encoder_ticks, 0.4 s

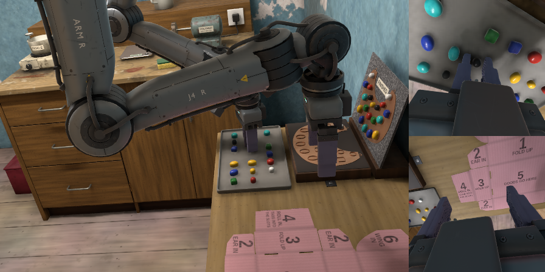R joints -10 4 -15 115 5 -104 10, 358 -173 201, 0 0 -100, 0 -100 0, 94. L joints -27 7 -16 99 3 -71 29, 228 183 20, 0 0 -100, 25 -97 0, 22. Torso joints 726. Base. Camera 247 -813 609, -13 87 -48, 99 7 -13
1936,2093,1879,3355,2106,860,2165,94,1736,2131,1867,3177,2080,1240,2383,22,726,0,0,2048

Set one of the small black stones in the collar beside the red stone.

1936,2093,1879,3355,2106,860,2165,94,1736,2131,1867,3177,2082,1240,2384,0,726,0,0,2048
